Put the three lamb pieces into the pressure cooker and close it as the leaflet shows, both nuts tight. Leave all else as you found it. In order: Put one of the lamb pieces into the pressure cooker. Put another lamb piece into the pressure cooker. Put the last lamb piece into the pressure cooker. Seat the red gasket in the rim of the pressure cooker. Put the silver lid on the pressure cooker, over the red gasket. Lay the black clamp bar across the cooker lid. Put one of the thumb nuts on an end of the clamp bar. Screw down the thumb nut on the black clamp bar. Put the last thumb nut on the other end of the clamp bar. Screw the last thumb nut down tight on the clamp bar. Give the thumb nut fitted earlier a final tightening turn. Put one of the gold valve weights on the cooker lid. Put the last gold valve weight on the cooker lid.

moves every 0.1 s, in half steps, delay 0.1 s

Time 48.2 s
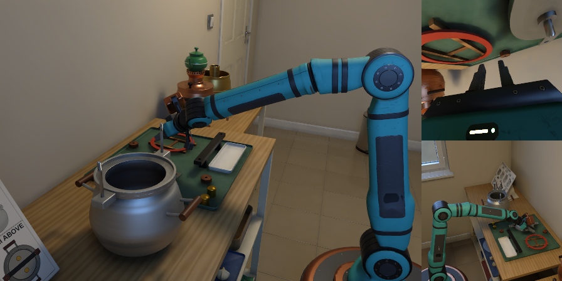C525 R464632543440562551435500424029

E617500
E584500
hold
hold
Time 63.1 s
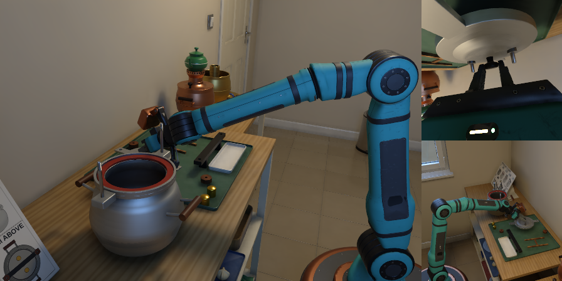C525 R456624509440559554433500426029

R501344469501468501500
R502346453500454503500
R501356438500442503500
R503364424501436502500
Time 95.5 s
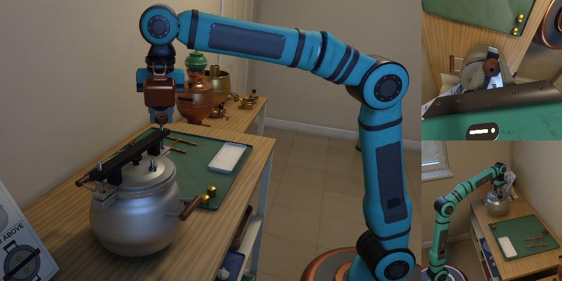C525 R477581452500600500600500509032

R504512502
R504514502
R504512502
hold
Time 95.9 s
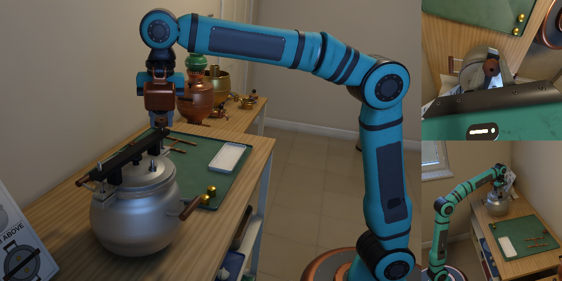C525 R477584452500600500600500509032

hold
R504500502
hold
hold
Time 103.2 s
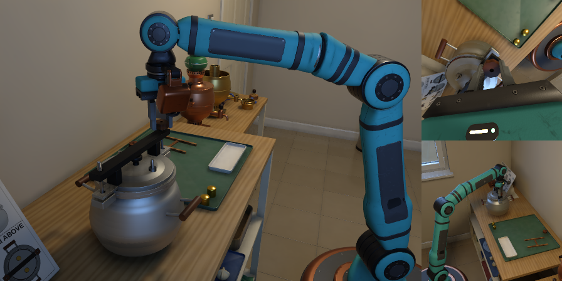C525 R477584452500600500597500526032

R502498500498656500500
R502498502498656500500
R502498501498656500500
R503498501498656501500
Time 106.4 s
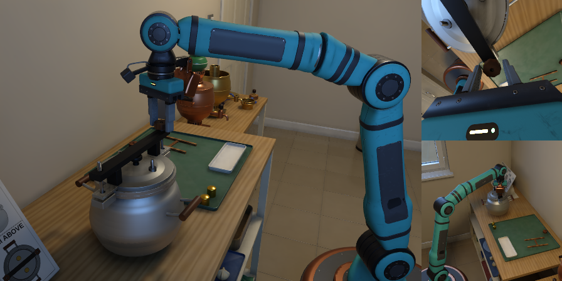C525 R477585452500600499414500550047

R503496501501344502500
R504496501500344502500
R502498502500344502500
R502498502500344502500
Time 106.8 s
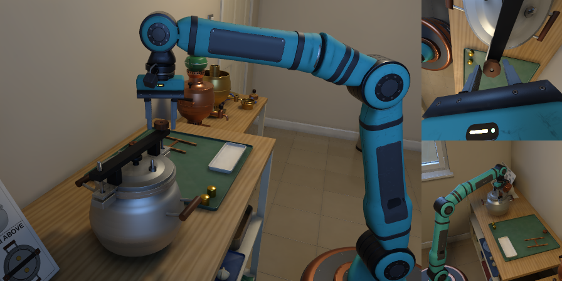C525 R477584452500600499404500471047

R504498502501344503500
R503496502502344501500
R504496502501344501500
R503496501500344500500
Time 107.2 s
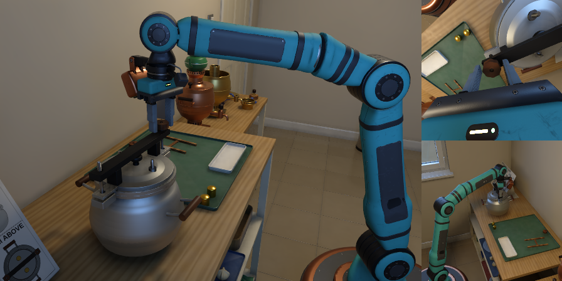C525 R477585452500600500457500410047

R503498501500344500500
R502498502500344500500
R502498502500346502500
R501498502499346502500
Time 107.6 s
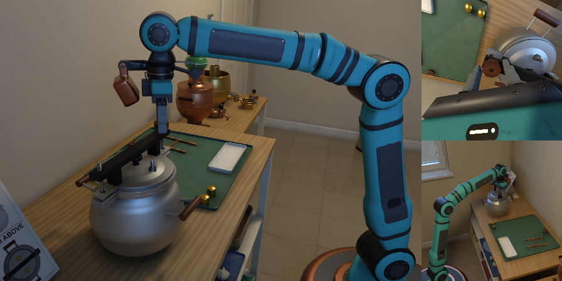C525 R477585452500600500537500407047

R504496502499344502500
R503496503500344500500
R504496502500344500500
R503498501500344500500
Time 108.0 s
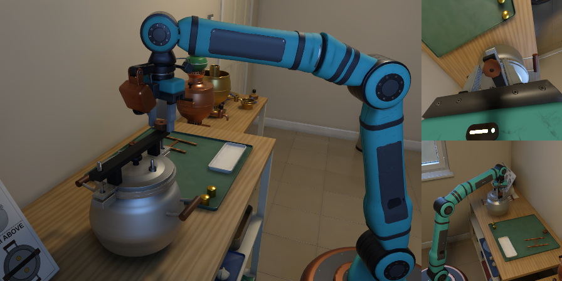C525 R477584452499600500593500464047

R502498501500344500500
R502498502500344500500
R502498500502344500500
R502498501502344501500
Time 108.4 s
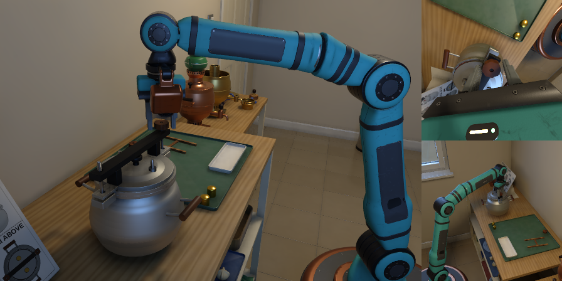C525 R477585452500600499589501545047

R502496501502352501500
R504496501500390500500
R504496502500438500460
R503498501500488500460
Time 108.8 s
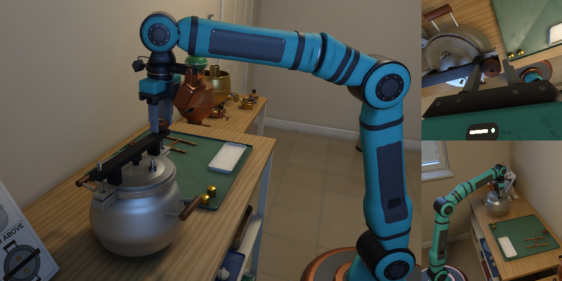C525 R477585452500600500537500593047

R503500501500528500460
R503500501500572500500
R503500501500610500500
R503500501500638500500
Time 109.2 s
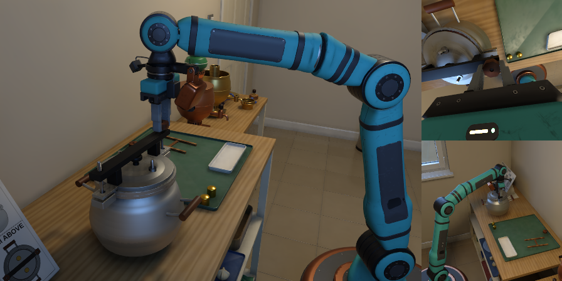C525 R477585452500600500550500586032

R501500502500652500500
R503500503499656499500
R503500502498656499500
R503500503498656499500
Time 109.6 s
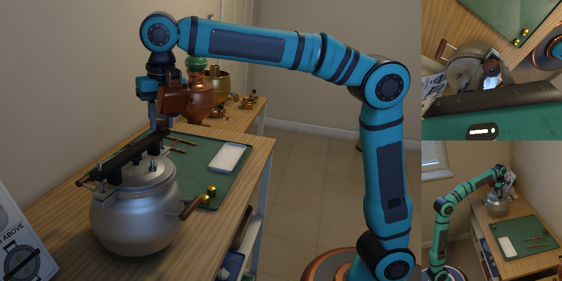C525 R477585452500600500597500526032

R504500503498656500500
R502500502498658500500
R502500501498658500500
R503500501498658501500
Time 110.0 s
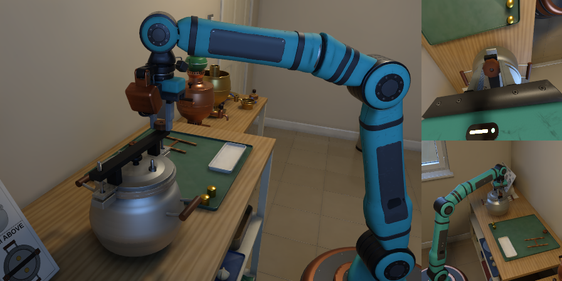C525 R477585452500600500585500447032

R504500502498658501500
R503498503497658500500
R504498502497656501500
R504498501498656501500
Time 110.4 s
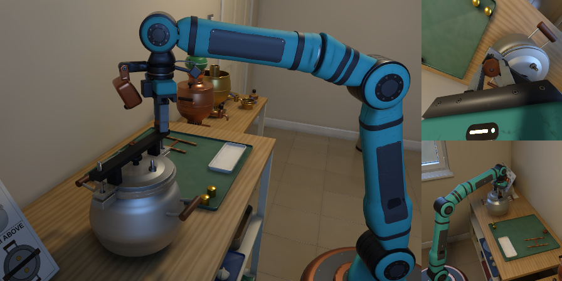C525 R477585452500600500518500402032

R504498502498656500500
R504498501498658500500
R503498501498658501500
R503498501498658501500
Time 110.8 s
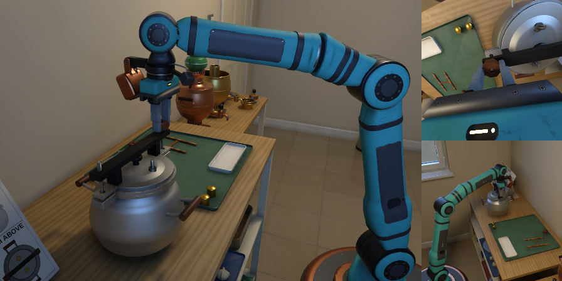C525 R477585452500600500440500420032

R504498502499656501500
R503498502499656502500
R504498502499656502500
R504498501500656500500
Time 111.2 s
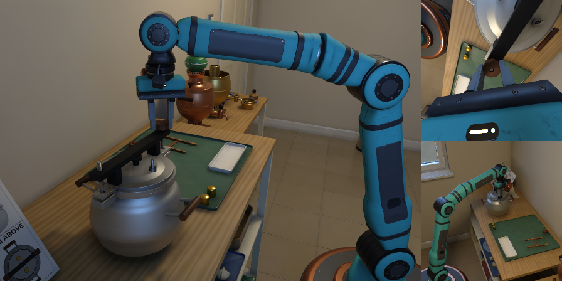C525 R477585452500600500400500490032

R502498502500656500500
R502498502500656500500
R503498501500648500500
R503498500500610500500
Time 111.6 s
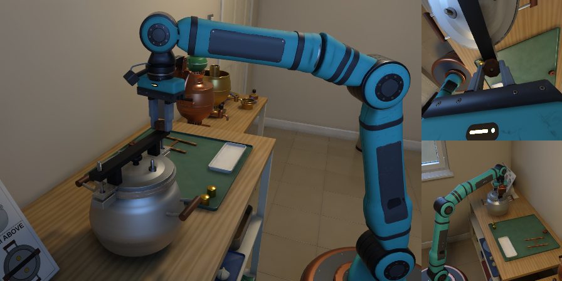C525 R477585452500600500425500567032

hold
hold
hold
hold
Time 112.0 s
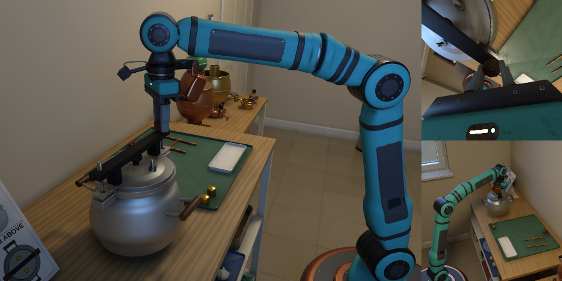C525 R477585452500600500455500589032

hold
R502498501500486500515
R502498501500464500500
R502498501500426500500
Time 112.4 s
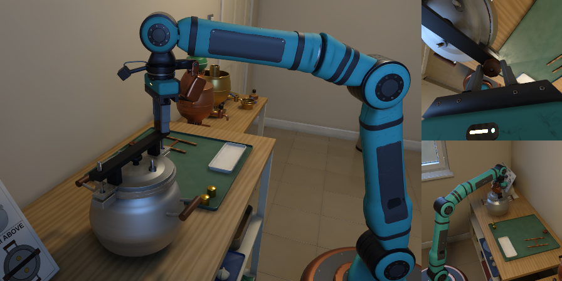C525 R477585452500600500450500587047

R503496502499390502500
R503496502499364502500
R503496503499350501500
R501498502501346502500
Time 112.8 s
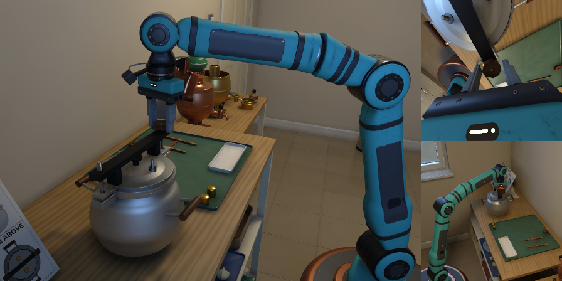C525 R477585452500600499409500541047

R503498501501344502500
R502498502500344502500
R504496502500344502500
R504496503502344502500
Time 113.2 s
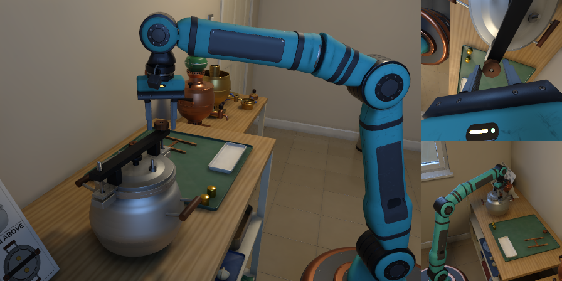C525 R477585452500600499408500460047

R504496502502346501500
R502496501502344501500
R503498500500344500500
R501498502500344500500
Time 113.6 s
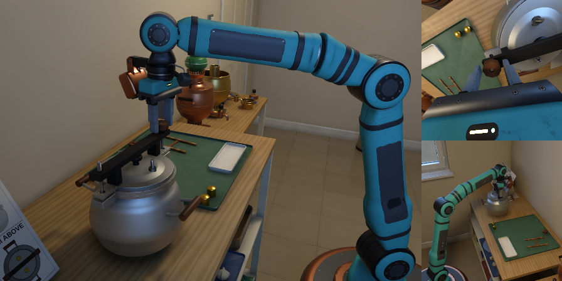C525 R477585452500600500467500406047

R503498501500344500500
R502496502500346502500
R504496502500344502500
R504496501499344502500
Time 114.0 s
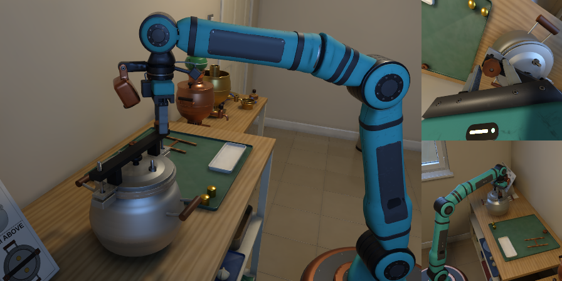C525 R477585452500600500547500412047

R504498502500344500500
R502498501500344500500
R501498502500346500500
R503498501500344500500
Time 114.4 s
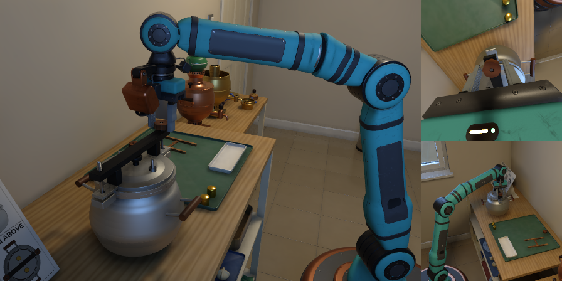C525 R477585452499600500597500475047

R502498501500344500500
R504498502500344500500
R502496502500344500500
R504496501502346501500
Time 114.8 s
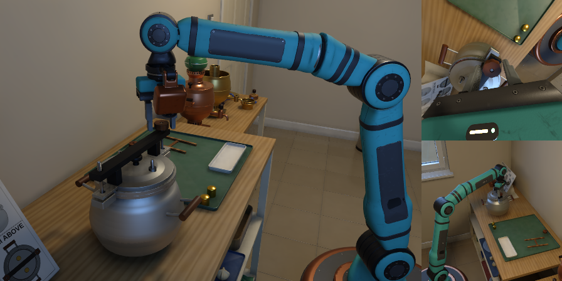C525 R477585452500600499584501554047

R502496501502352501500
R503498500501390501500
R503498501500438500460
R503498501500488500460
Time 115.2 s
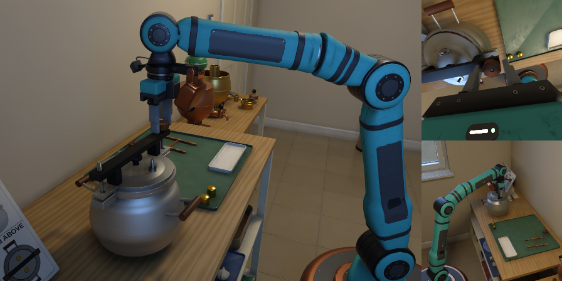C525 R477585452499600500534500594042

R503498501500528500460
R503500501500572500500
R503500501500610500500
R503500501500636500500
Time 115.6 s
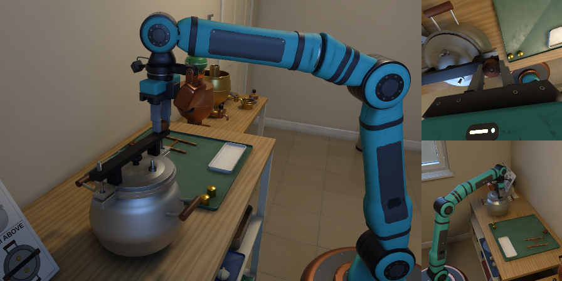C525 R477585452500600500557500582032

R503498500499650498500
R501498501499654499500
R502498501498656499500
R502498501498656499500
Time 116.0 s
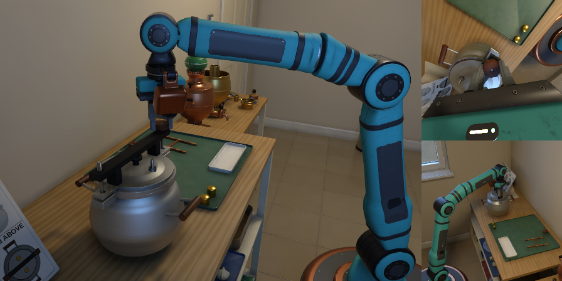C525 R477585452500600500599500516032

R502498500498656500500
R502498502498656500500
R502498501498656500500
R503498501498656501500
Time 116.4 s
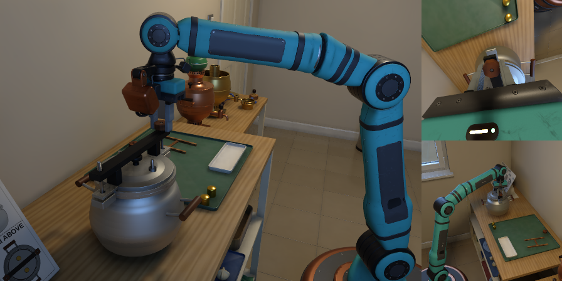C525 R477585452500600501579501438032

R503498500497656500500
R502498501497656500500
R502498501497656501500
R502498501498656501500
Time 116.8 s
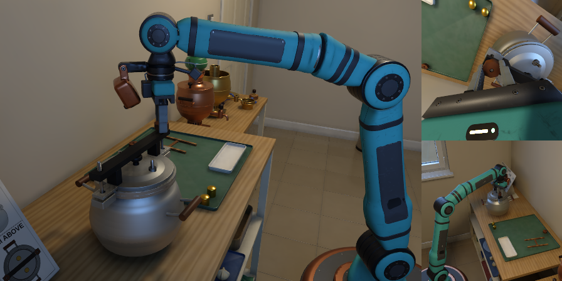C525 R477585452500600501508501400032

R502498502498656502500
R502498502498656502500
R503498501499656503500
R501498502498656501500
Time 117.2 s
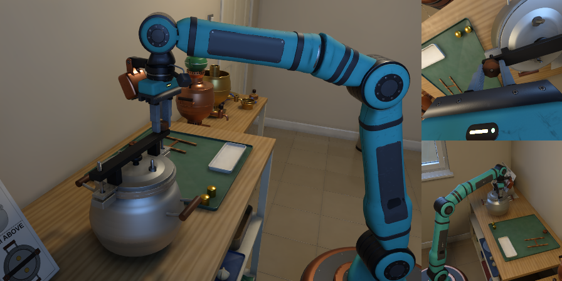C525 R477585452501600500432501427032

R501498501499656501500
R502498501499656502500
R502498501499656502500
R502498502500656502500
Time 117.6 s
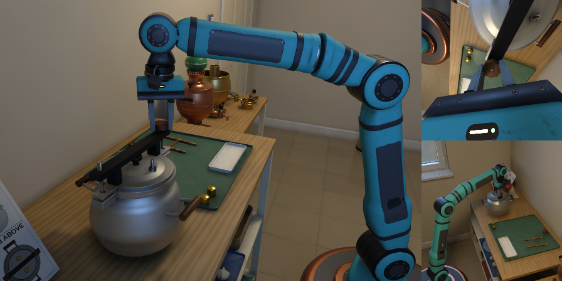C525 R477585452500600500400500500032

R502498502500656502500
R502498502500656500500
R503498501500648500500
R501498502500610500500
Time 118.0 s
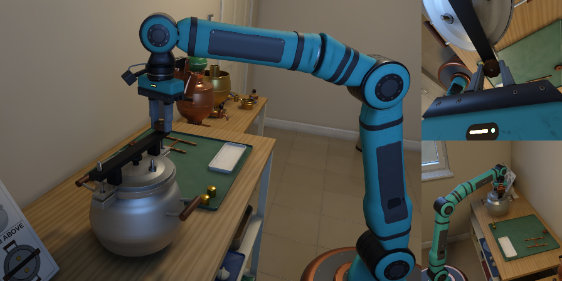C525 R477585452500600499432500574032

hold
R503496502500528500500
hold
hold
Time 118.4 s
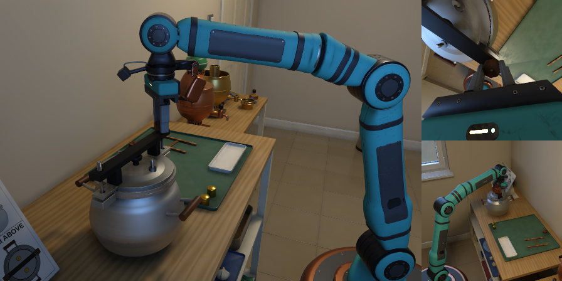C525 R477585452500600499455500590032

hold
R502496501500484500515
R502496501500464500500
R502496501500424500500
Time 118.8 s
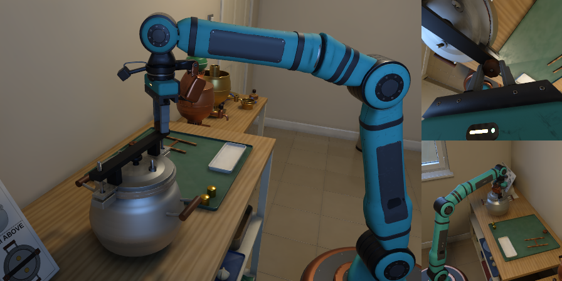C525 R477585452500600499451500587047

R502498501502390501500
R503498502500364503500
R504498501500352503500
R504498502500346500500
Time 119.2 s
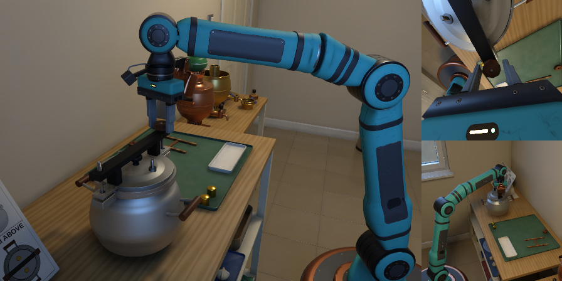C525 R477585452500600500409500541047

R503498501500344500500
R502498502500344500500
R502496502500344502500
R504496503500344502500
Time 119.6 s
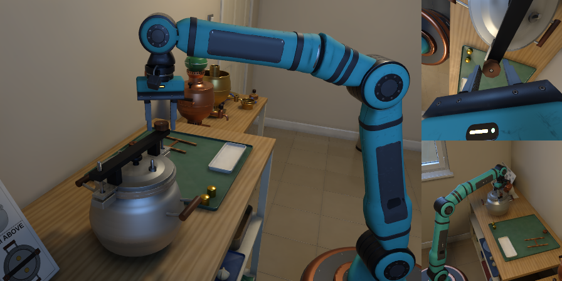C525 R477585452500600499408500461047

R504496502501344503500
R502498501500344503500
R503498500501344501500
R503498501500344500500
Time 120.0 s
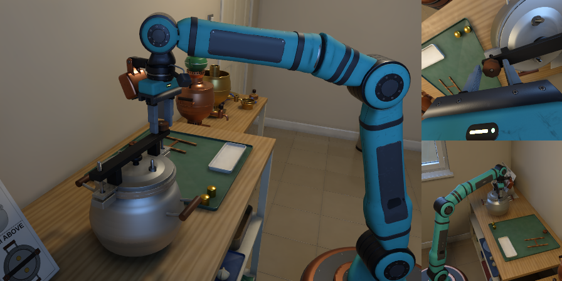C525 R477585452500600500467500406047

R503496501500344500500
R502496502500346500500
R502496502500346502500
R504498501499346502500
